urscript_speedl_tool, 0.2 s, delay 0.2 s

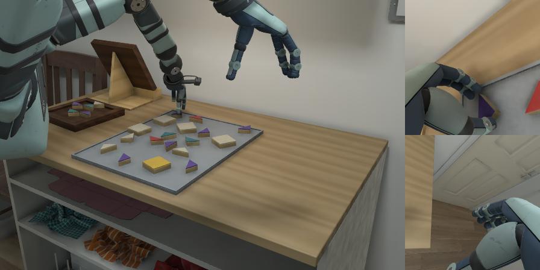R 94 162 660, 0 100 0, 96 0 30, 81, tips 13 -10 103, 18 89 104, 3 90 105, -11 90 102. L -74 461 1353, 0 100 0, -9 0 -100, 37, tips 12 -15 105, 20 -64 106, 5 -64 106, -8 -34 56. Base. Camera 499, 0 38 92, 100 0 0

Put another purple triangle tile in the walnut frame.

speedl(in_tool([0.000, 0.000, 0.000, 0.00, 0.00, 0.00]), a=5) # right
rq_move(0) # right
set_thumb([0.000, 0.000, 0.000]) # right
set_index([0.000, 0.000, 0.000]) # right
set_middle([0.000, 0.000, 0.000]) # right
set_ring([0.000, 0.000, 0.000]) # right
speedl(in_tool([0.001, 0.002, 0.007, 0.00, 0.00, 0.00]), a=5) # left
rq_move(172) # left
set_thumb([0.001, -0.026, 0.000]) # left
set_index([0.000, 0.022, 0.000]) # left
set_middle([0.000, 0.022, 0.000]) # left
set_ring([0.000, 0.000, 0.000]) # left
set_base([0.000, 0.000, 0.00])
